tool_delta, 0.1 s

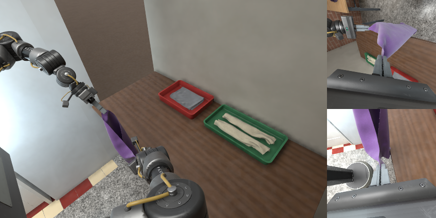R -177 688 406, -38 79 49, 73 -7 68, 2. L -326 528 574, 58 78 -23, -43 53 73, 2. Base. Camera 1755, -6 68 73, 100 9 0

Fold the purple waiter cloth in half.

R489503497499493499498 L505508512503496494498 B500500500
